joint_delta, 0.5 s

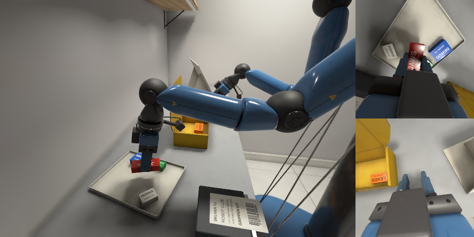R joints 13 -12 124 9 -72 -13, 491 -278 98, 67 0 -74, 0 -100 0, 34. L joints 1 35 67 -3 -92 17, 673 234 71, 17 5 -98, 31 -95 0, 34. Torso joints 676. Base. Camera 502 624 423, 16 -89 -44, -98 -18 0

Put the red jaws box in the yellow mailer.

L500504519500474499466 B500500500
